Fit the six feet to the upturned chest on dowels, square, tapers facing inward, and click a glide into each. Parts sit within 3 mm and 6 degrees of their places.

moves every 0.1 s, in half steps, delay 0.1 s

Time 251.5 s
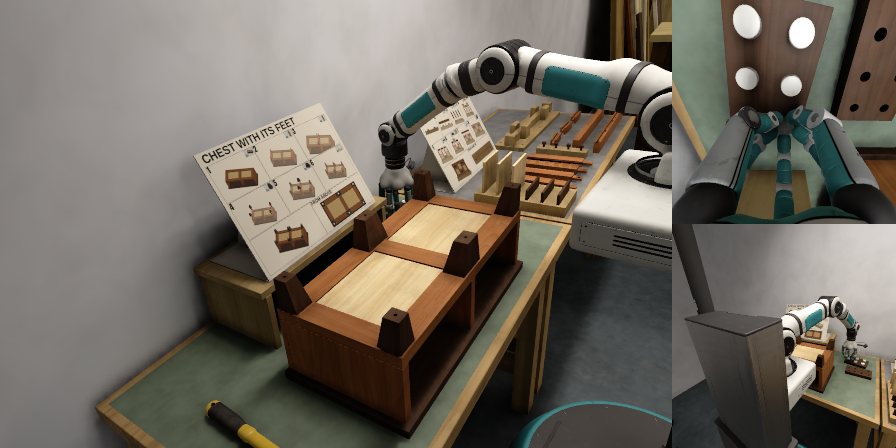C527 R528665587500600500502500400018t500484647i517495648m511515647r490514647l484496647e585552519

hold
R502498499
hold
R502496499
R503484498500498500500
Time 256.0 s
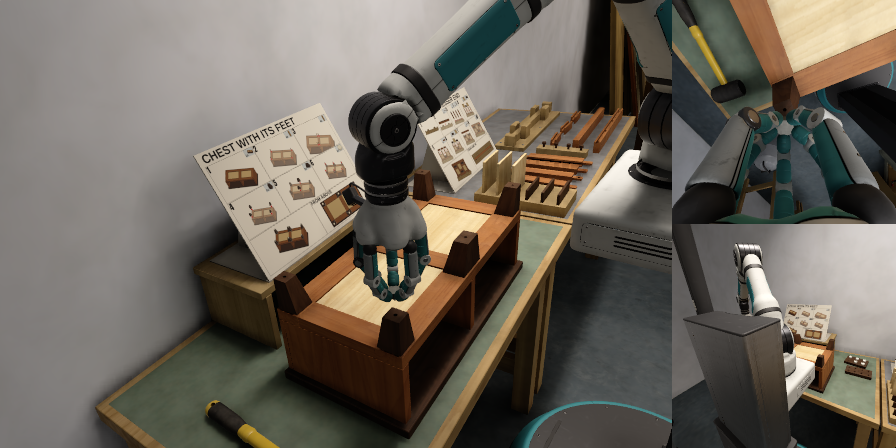C527 R509606400500600500592500461018t500484647i517495648m510514647r490514647l484495647e593496434

hold
hold
Ri493501497m496494497r506493496
hold
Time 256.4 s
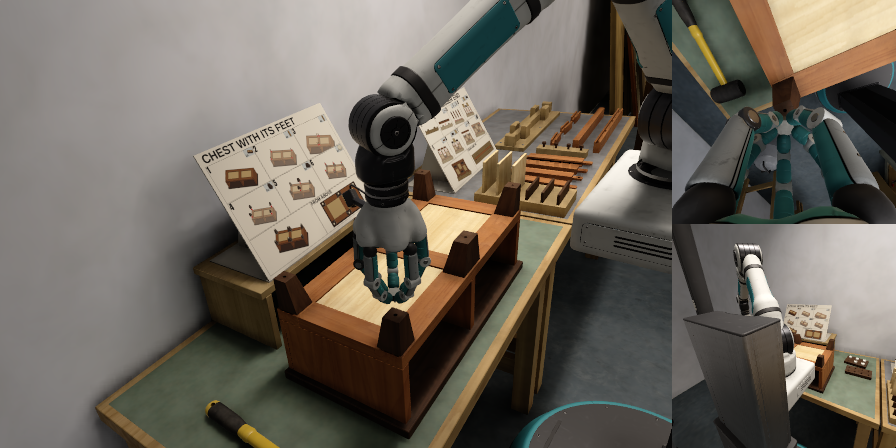C527 R509607400500600500592500461018t500484647i517495648m511514647r490514647l484495647e593496434

hold
R502498503
hold
hold
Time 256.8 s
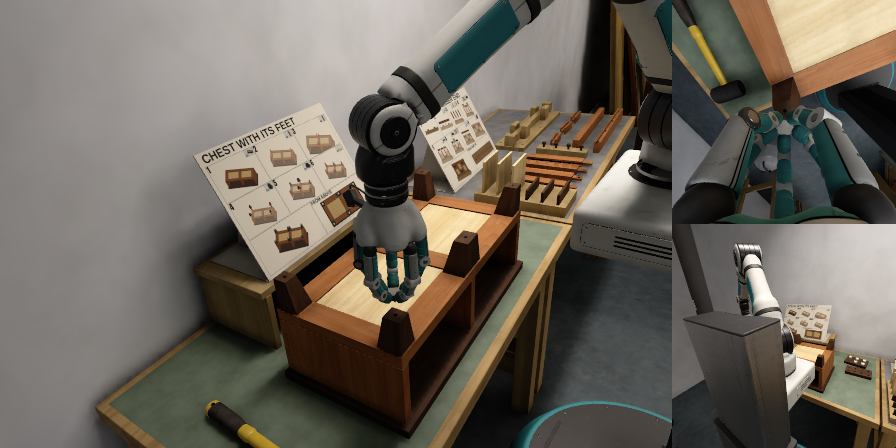C527 R509607401500600500592500461018t500484647i517495648m511514647r490514647l484495647e594496434

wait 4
R503508500
R503520500
R503524500
R503522500
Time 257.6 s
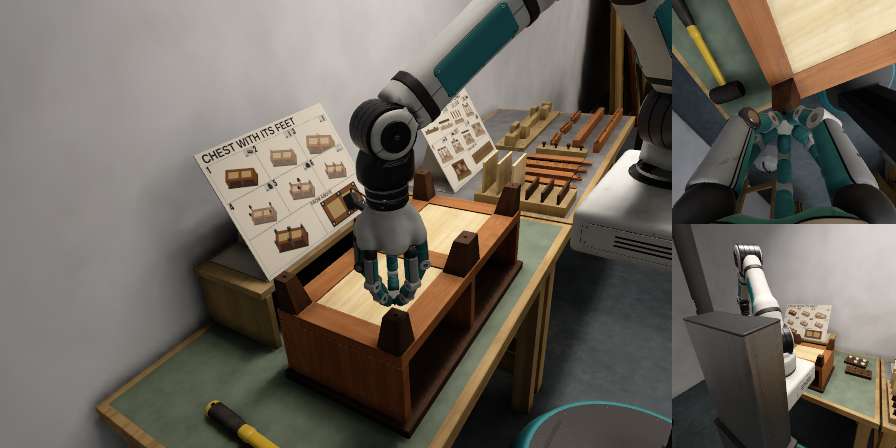C527 R509610401500600500592500461018t500484647i517495648m511514647r490514647l484495647e592497433

R503516500i494502497r504493496
R503510500
R503506500
R503504500
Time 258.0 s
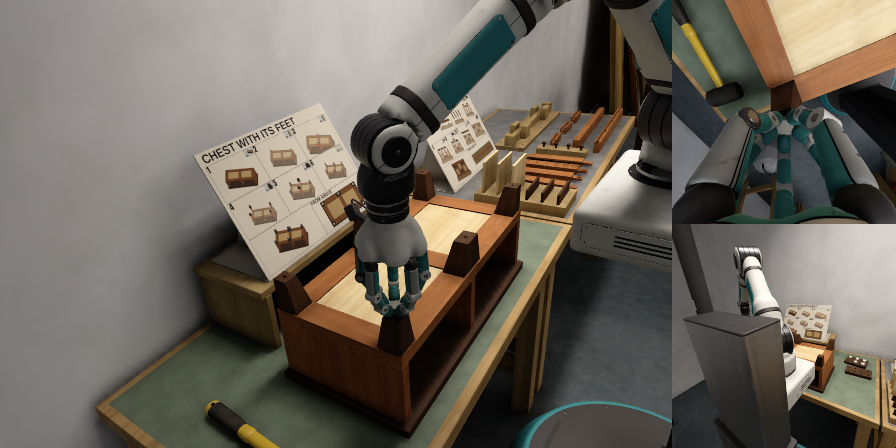C527 R509613401500600500592500461018t500484647i517495648m511514647r490514647l484495647e591498433

R504504502
R504506502
hold
hold
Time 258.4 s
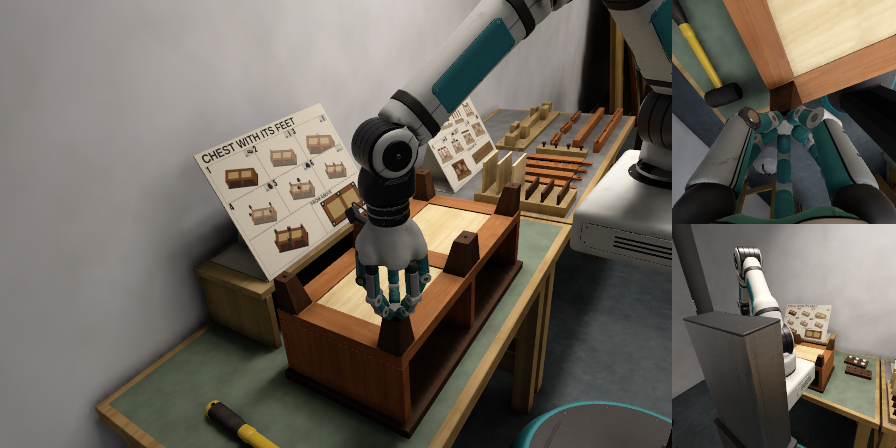C527 R509615401500600500592500461018t500484647i517495648m511514647r490514647l484495647e591499433

hold
R503500500t500503499i497501499m498497499r502496499l503501499
R503502500t500501500i499500500m500499500r500499500l501500500
Rt500499500i501500500m500501500r500501500l499500500
Rm500501499r500501499
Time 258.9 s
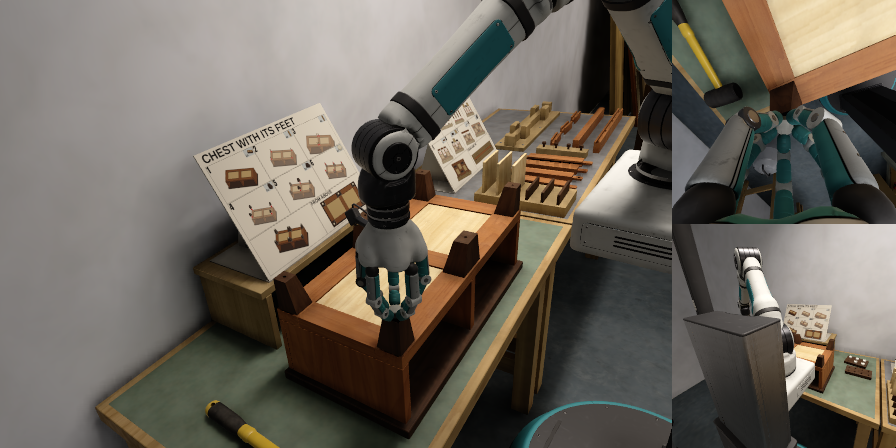C527 R509615401500600500592500461019t500483648i518495648m511515647r489514648l483495648e590499433

R501490502t500499499i501500499m501501499r499501499l499500499
R504482502t500499500i501499500
Rt500494500i505498500m503504500r497504500l495498500
R503494500t500495500i504498500l495498500
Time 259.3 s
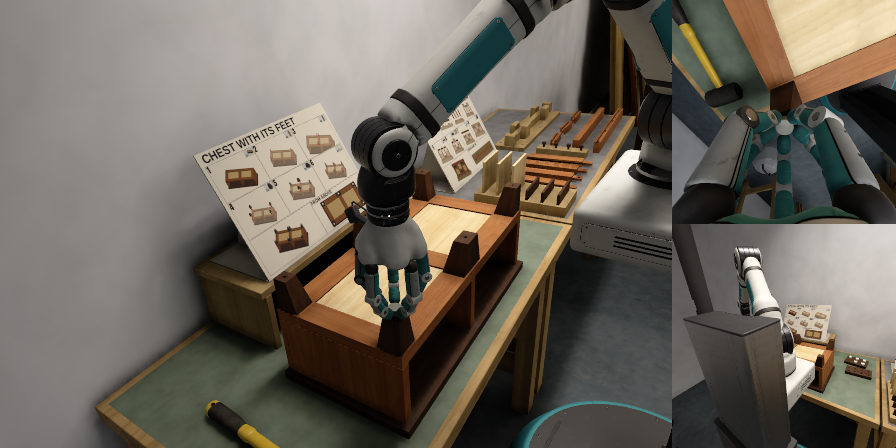C527 R509613401500600500592500461024t500481647i519494648m512516647r488516647l482495647e591498433

Ri503499499m502503500r498503500
Rm500501500l499499499
Rt500503499i496501499m498499500r502498499l504501499
R503496500t500506500i494502500m496495500r504495500l506502500
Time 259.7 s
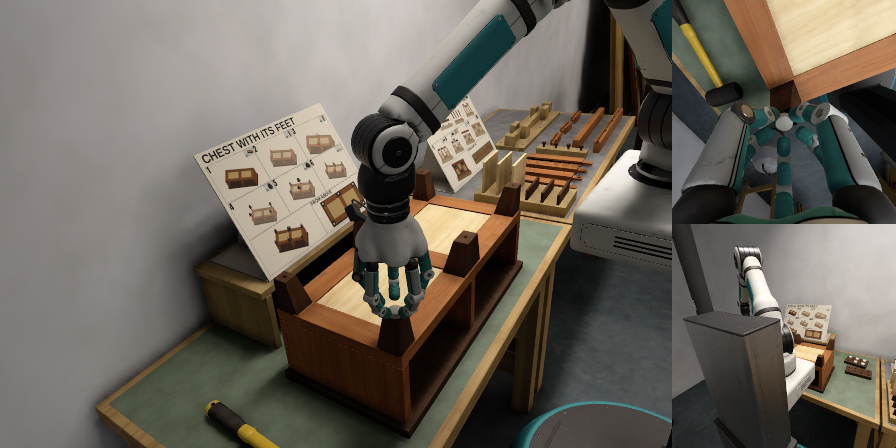C527 R509613401500600500592500461030t500477647i522493647m514519647r486518647l479493647e591498433

Rm495493500
R501496502t500505500i494502500m497495500r503496500l505502500
Rt500506499i494502499m497495499r504495499l505502499
R503500500t500504498i494502497m497496497r504495497l506502497
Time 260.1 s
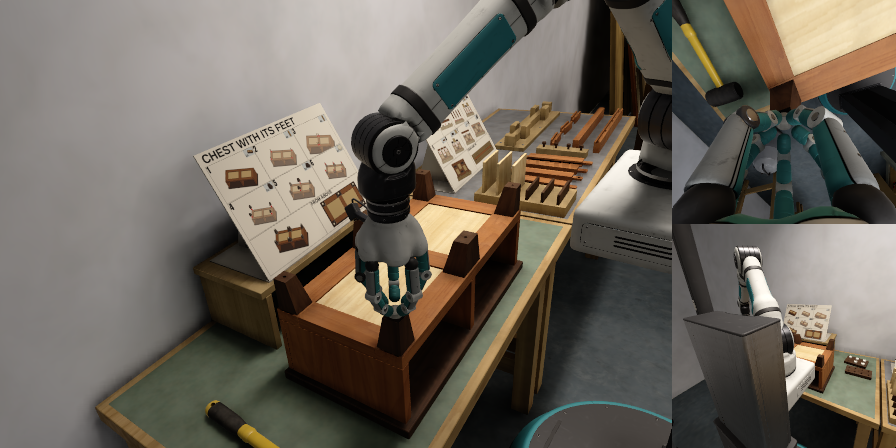C527 R509613401500600500592500461017t500483647i516495647m510513647r490514647l484495647e591498433

R503502500t500511494i485505491m491488491r509487491l515504491
R503504500t500501500i499500500m499499500r501499500l501500500
R503508500t500504498i493502497m496495497r504495497l506502497
R503514500t500500501i499500500m500500501r500499500l501500500
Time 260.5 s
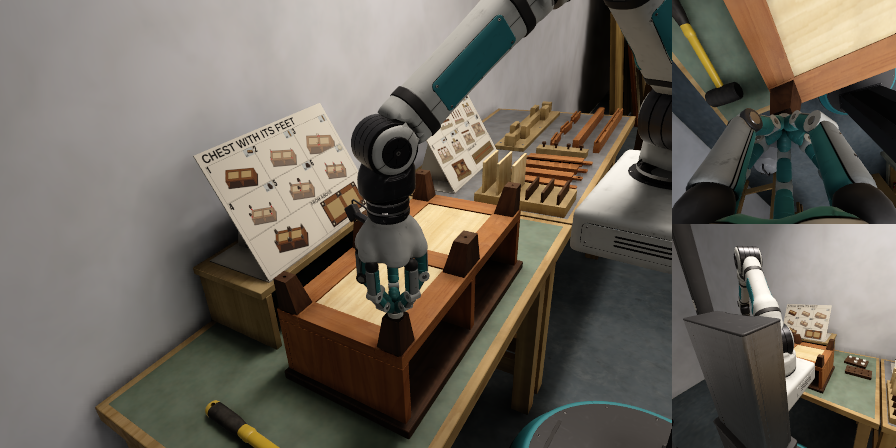C527 R509614401500600500592500461008t500488645i510497645m507510645r493509645l489496645e591498433

R504522502t500501499m499499499
R504528502t500501500
R504534502l501501500
R502534503
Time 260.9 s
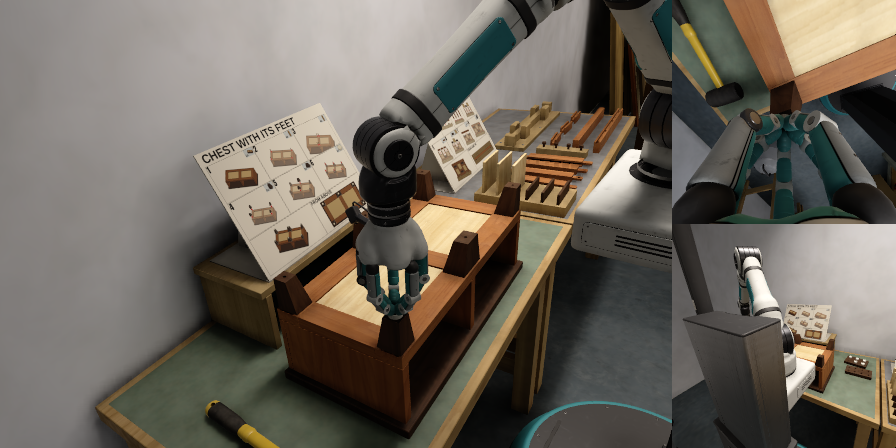C527 R509614401499600500592501461007t500488646i510497644m507509644r494509644l490497644e590499433

R502536503t500503499i496501499m497497499r502497499l504501499
Rt500508495i489503494m493491494r506491494l511504494
R504536502t500511493i484505491m490487491r509487491l515505491
Ri485505491m491488491
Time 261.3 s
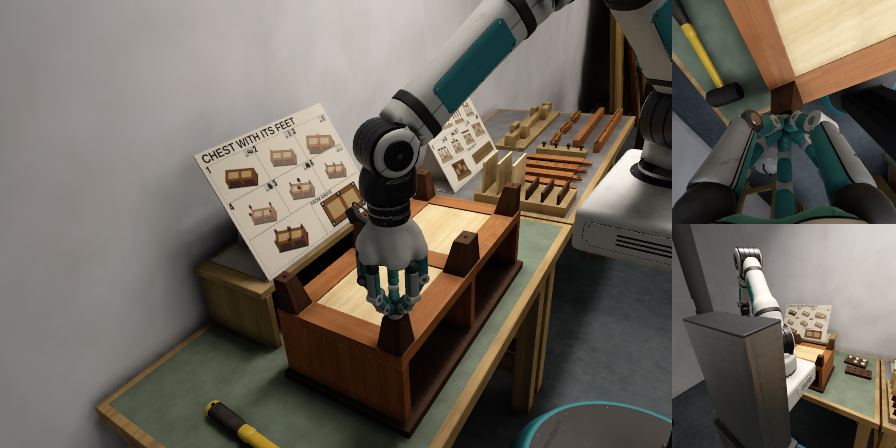C527 R509614401499600500592501461004t500490645i508497643m506508643r495508643l491497643e590499433

hold
R505532504
R505522504t500510494m491488491l514504491
R505510504m492488492
R505500504t500503496i494502495m496494495r504494495l506502495
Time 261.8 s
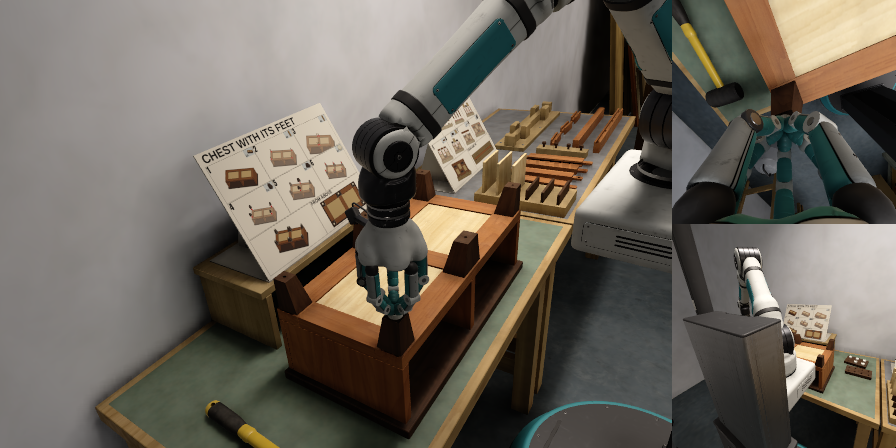C527 R509614401500600500592500461004t500490644i508497643m506508643r495508643l492497643e590499433

R505490504t500492501i508498501m504505501r495506501l493498501
R505478506t500484502i517495503m510513503r490514503l483495503
R505468514500502500500t500485502i517495503m510513503r490514503l483495503
R509466538500504500500
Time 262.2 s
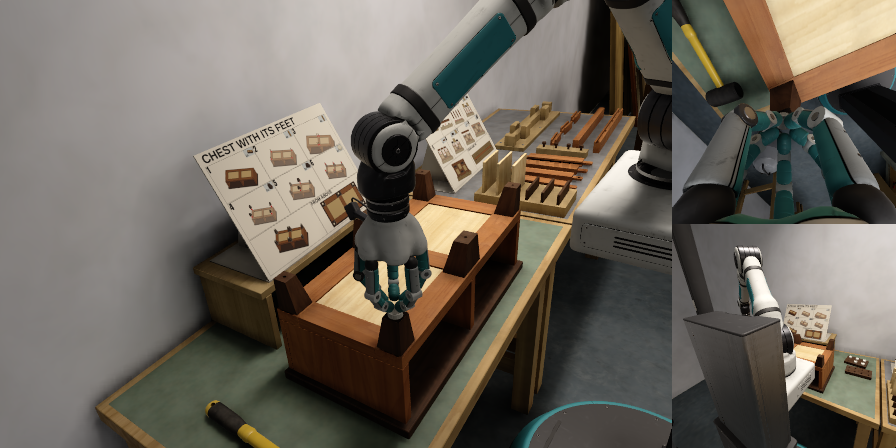C527 R509611402500600500592500461028t500477646i520494645m513517645r488517645l480493645e592497434

R511468567500506500500
R515474596500510500500
R520482616500512500500
R520488623500514500500
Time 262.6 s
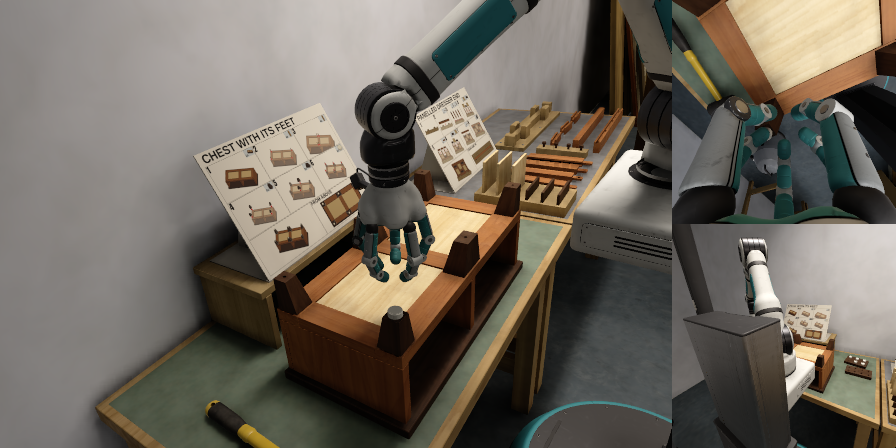C527 R513605425500600499588500453039t500473646i526492646m516522646r484522646l474491646e599492442

R519492624502516499500
R519494624502518499500
R521496624500518500500
R521498624501518502500
